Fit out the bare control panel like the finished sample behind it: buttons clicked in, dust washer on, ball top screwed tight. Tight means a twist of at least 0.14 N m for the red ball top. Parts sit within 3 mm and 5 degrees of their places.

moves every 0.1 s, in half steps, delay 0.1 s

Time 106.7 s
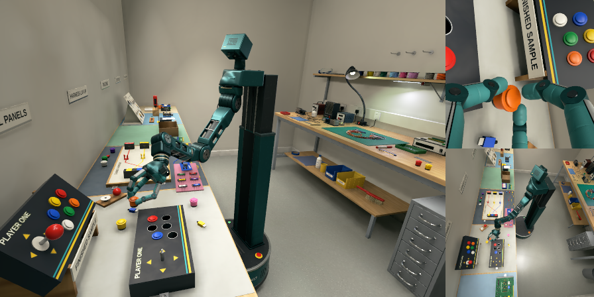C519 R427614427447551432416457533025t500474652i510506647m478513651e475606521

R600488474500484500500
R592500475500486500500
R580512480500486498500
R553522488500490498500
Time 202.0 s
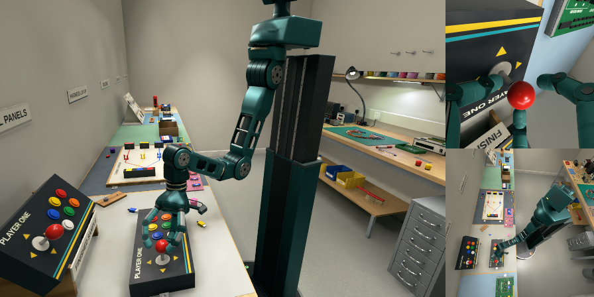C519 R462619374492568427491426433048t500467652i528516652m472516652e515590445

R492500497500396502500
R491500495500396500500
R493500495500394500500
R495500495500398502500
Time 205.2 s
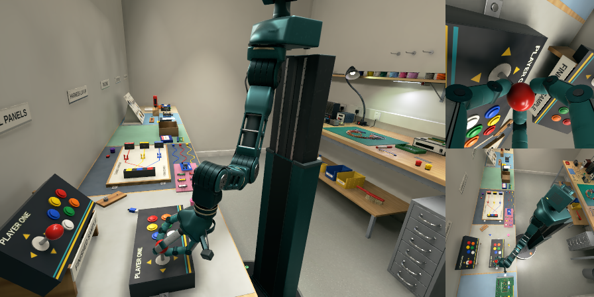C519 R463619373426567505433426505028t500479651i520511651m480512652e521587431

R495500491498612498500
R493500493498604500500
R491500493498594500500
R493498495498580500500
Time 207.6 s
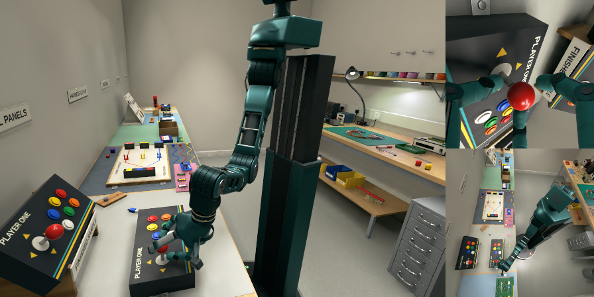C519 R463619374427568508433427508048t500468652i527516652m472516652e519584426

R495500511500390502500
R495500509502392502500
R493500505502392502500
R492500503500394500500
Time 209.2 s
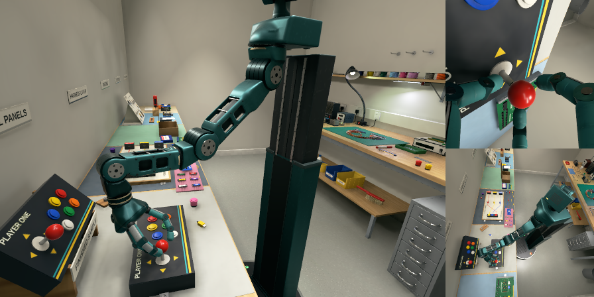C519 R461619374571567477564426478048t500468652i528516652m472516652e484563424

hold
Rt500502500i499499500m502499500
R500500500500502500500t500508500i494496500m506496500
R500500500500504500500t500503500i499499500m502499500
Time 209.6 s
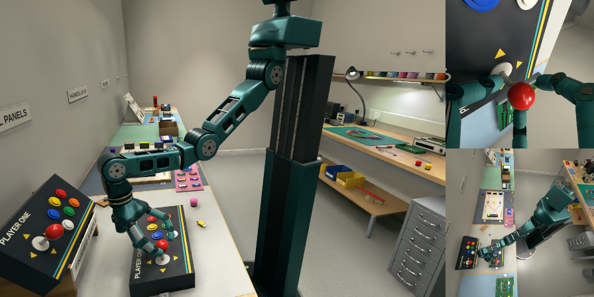C519 R461619374570568477564426478046t500469652i527516652m472516652e484563424

R500500502500508500500t500504499i494497499m505497499
R502500502500510500500t500502500i499499500m501499500
R500500502500514500500t500504501i497498501m503498501
R500500502500522500500t500503501i497499501m503498501
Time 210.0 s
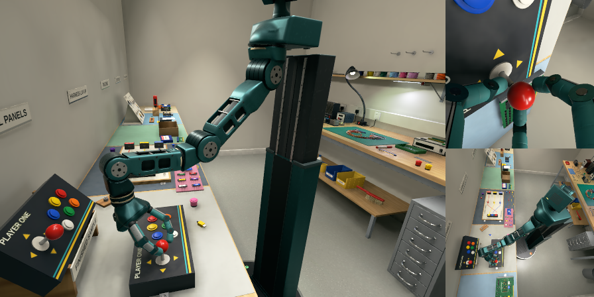C519 R461619374568568473563426474036t500474652i523513652m477514652e485565425

R502502504500540500500t500503500i497498500
R505500505500560500500t500504498i496498498m504498498
R507500507498584500500t500508497i490494496m509495496
R509500505498604498500t500512495i485491492m515491492
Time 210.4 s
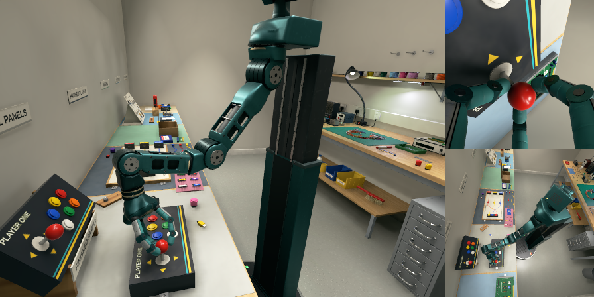C519 R461619374554568450550427453030t500478652i521512652m479512652e491574431

R511500505500614498500i484491492m515491492
R512500501500614498500
R512498499500612500500t500506497i489494495m510494495
R510498497500610500500t500508497i488493495m512493495
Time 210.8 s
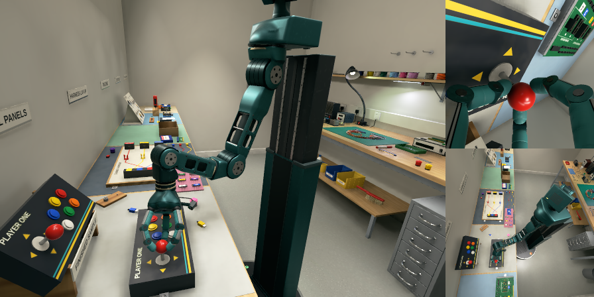C519 R462619374498568427498427432027t500480651i520512652m480512652e509588443

R509498495498608498500t500506498i490494496m510494496
R507498493498606498500t500507497
R505500491498606500500
R503500490498608500500
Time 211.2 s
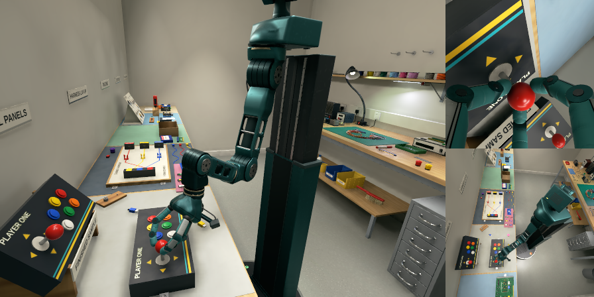C519 R463619374446568451450427454028t500480652i520512652m480512652e521591445

R503498488498612500500t500508496i488493494m512493494
R499500488500614498500t500509496i486492493m514492493
R497500488500614498500t500511495i485492492m516491492
R495498489498614500500i485492493
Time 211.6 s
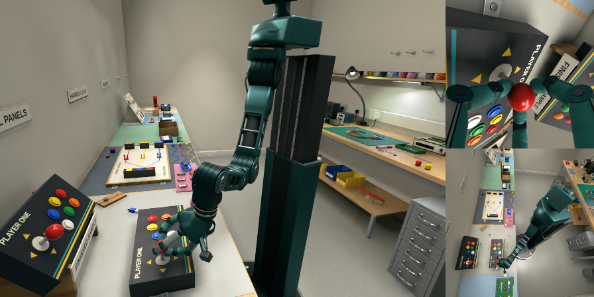C519 R463620373427567508433426507027t500480651i520511651m480512652e521586431

R493498489498610500500i485492493
R493498491498602500500i485492493
R491498493498592500500
R491498495498578500500
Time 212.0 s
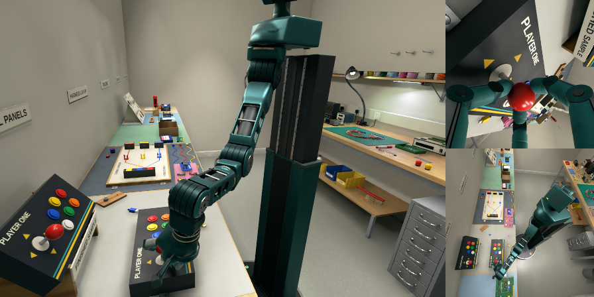C519 R463620373454567559459426553027t500480651i520511651m480512652e512570410

R494498497498560500500
R496498498498534500500
Rt500506498i490495496m511494495
Rt500507497i489495495
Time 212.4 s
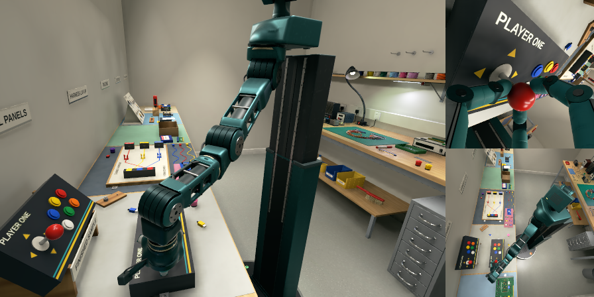C519 R462619373479567571481426564027t500480651i520511652m480512652e502554400

Rt500508497i487494495m513493494
Rt500507497i490495496m510495496
R500500500500498500500t500502499i497499499m503498499
R500500500500494500500t500499500i501500500m499500500
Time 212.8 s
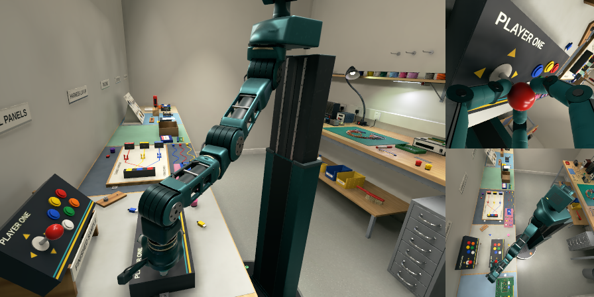C519 R462619373478567571481426565028t500480652i520512652m479512652e502554400

R500500500500488500500t500498500i501501500m499501500
R502500502500480500500t500498500i502501500m499501500
R504500503500462500500t500498500i502501500m499501500
R505500505500440500500t500493500i506503500m495503499
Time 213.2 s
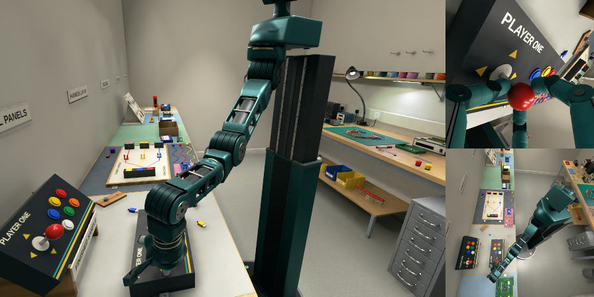C519 R462619373470568567473426562033t500477652i522513652m477513653e504559402

R507500507502420500500t500491500m493504499
R507500509502406500500t500493501i505503500m495503500
R507500509500396500500t500496501m498501501
R503500512500394500500
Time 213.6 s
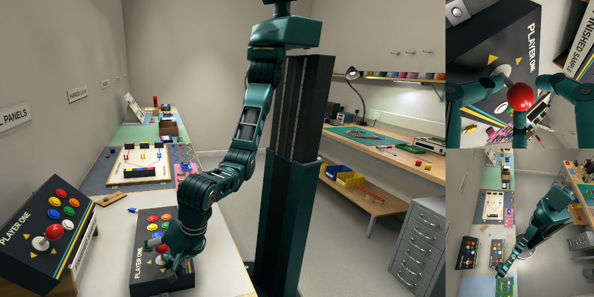C519 R463619373436568536441427534047t500469652i527516652m471517652e515576415

R501500512500394502500
R497500510500394502500
R497500508502394502500
R495500507502394502500
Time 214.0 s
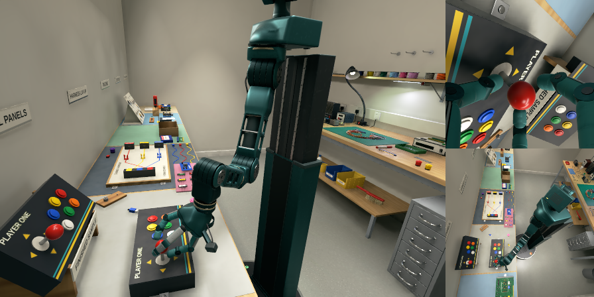C519 R463619374429568479435426482048t500468653i528516652m472516653e522589436

R493500507500394500500
R493500505500394500500
R490500503500394502500
R490500501500392502500
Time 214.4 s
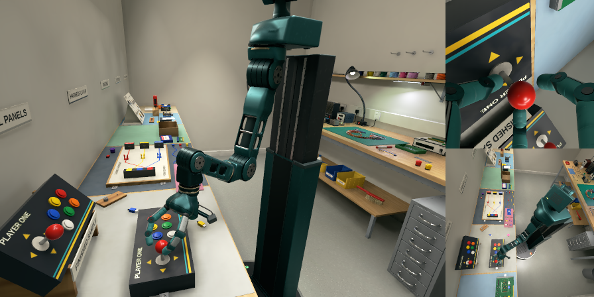C519 R462619374466567434468426441048t500468653i528516652m472516653e520591446

R490500499502392500500
R490500497502392500500
R492500497500392502500
R494500497500394502500
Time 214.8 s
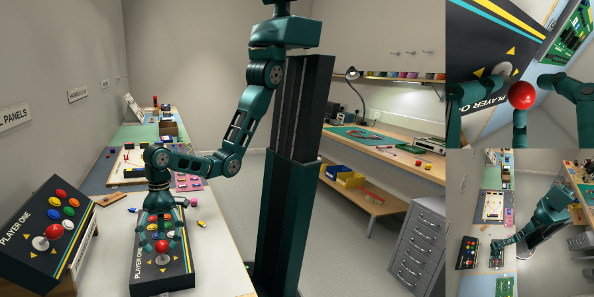C519 R461619374524567430521426436048t500468653i528516652m472516653e505586441

R493500493500394502500
R493500493500396502500
R497500494502410502500
R502500496502432500500
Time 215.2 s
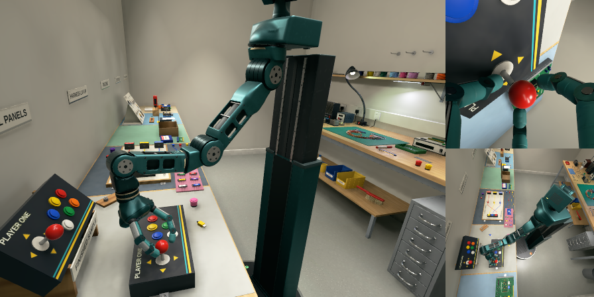C519 R461619374566567467560426470048t500468653i528516652m472516653e488570429

R502500498500462500500
hold
hold
hold
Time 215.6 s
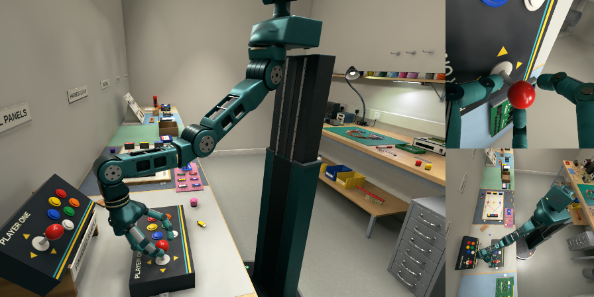C519 R461619374572567484566426485048t500468653i528516652m472516653e482559421

R500502502t500503500i498499500m503498500
R500502500500504500500t500506500i493496500m508495500
R500500500500508500500i491495500m505497500
R500500502500510500500t500506500i496498500m505497500
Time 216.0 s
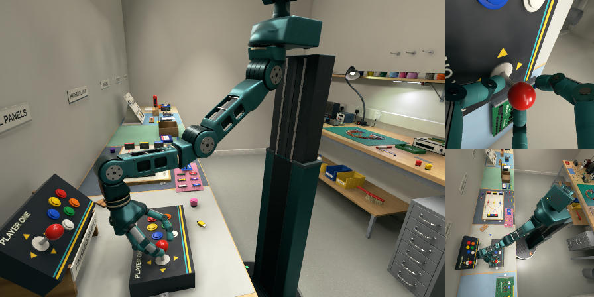C519 R461619374572567482565426483040t500472653i525514652m476514653e483560422

R500500504500514500500t500505500i496498500m504498500
R502500502500522500500t500503499i497498499m505497498
R502500504500540500500t500506497i491495496m510494495
R503500506500560500500t500509495i486492493m515491492
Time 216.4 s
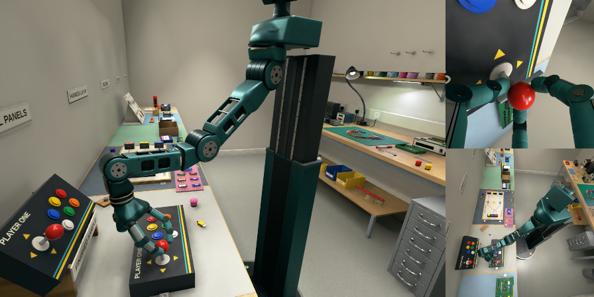C519 R461619374568568472562426474031t500477652i521512652m479512653e485565425

R505500507500580500500t500510495i485491492m515491492
R505500507500596498500t500508496
R507500507500604498500
R509500505500606498500
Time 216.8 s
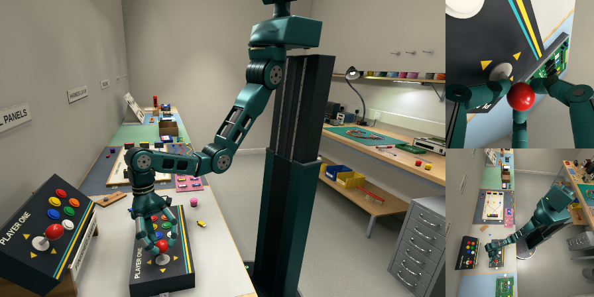C519 R462619374538568437535426442028t500479651i520512651m481511652e497579436

R510500503500606498500
R510500501500604498500i486492494
R510500499500604500500
R510498497500604500500
